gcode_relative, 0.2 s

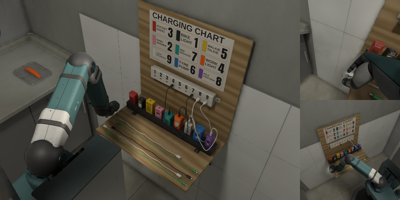R 331 -539 856, 40 -3 -92, -7 -100 0, 11, tips 15 28 124, 15 65 125, 6 43 74. Base. Camera -508 261 1989, 43 -60 -67, -82 -58 0

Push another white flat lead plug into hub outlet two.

G91 G1 X-1.1 Y-2.0 Z-10.1 A-0.3 B0.4 C0.5 S11.8
